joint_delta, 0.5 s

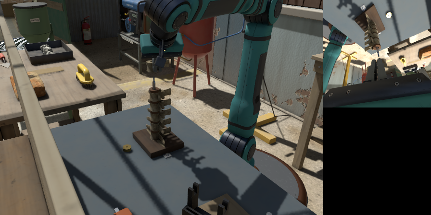R joints -25 -10 99 -29 111 122, 480 85 301, -12 -56 -82, 98 -22 1, 4. Camera 794 828 579, -36 -81 -46, -91 40 0

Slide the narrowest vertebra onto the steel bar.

R506499515513501524496
